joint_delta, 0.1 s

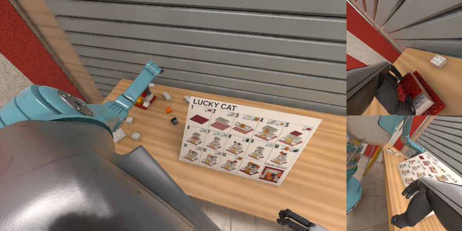R joints 3 57 -14 118 91 -62 -59, 343 -230 80, 3 17 -98, 17 97 17, 60, tips 15 10 125, 21 84 126, 4 85 125. L joints 25 35 10 78 -8 -101 85, 414 608 53, 1 0 -100, 31 -95 0, 30, tips 15 -16 108, 16 -77 109, 6 -45 63. Torso joints 299. Base. Head 45 52. Camera 124 53 587, 43 43 -79, 71 -71 0

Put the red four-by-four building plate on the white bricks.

R501500499500500499501500t500500500i500500500m500500500 L505497496493498501501485t500493498i501506498m500500500 B500500500
